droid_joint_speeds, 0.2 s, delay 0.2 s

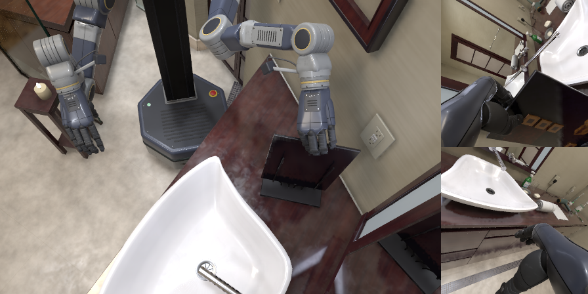R joints 29 56 -16 106 33 -116 9, 513 -253 1021, 7 8 -99, 99 7 8, 96, tips 15 -12 123, 21 106 124, 4 106 125, -13 107 122, -28 104 102. L joints -13 100 55 48 -41 -77 -61, 738 271 1157, 37 24 -90, -86 45 -23, 4, tips 14 -35 125, 20 -53 126, 5 -54 125, -11 -57 120, -27 -58 109. Torso joints 497. Camera 1040 -12 1873, -43 9 -90, 20 98 0

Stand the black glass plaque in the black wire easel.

[0.00, 0.00, 0.00, 0.00, 0.00, 0.00, 0.00, 0.00, 0.000, 0.000, 0.000, 0.000, 0.000, 0.000, 0.000, 0.000, 0.000, 0.000, 0.000, 0.000, 0.000, 0.000, 0.000, 0.00, 0.00, 0.00, 0.00, 0.00, 0.00, 0.00, 0.82, 0.003, 0.028, -0.002, -0.006, -0.041, 0.000, 0.000, -0.024, 0.000, 0.000, -0.029, 0.004, 0.000, -0.028, 0.000, 0.000]
